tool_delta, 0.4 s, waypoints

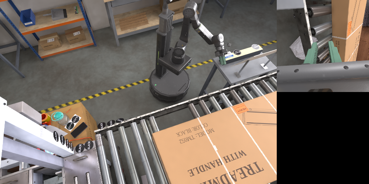R 692 1209 990, 25 61 -76, 19 -80 -58, 25. Base. Camera 2158, -5 86 51, 100 6 0

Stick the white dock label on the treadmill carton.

R574406390471500500500 B500500500
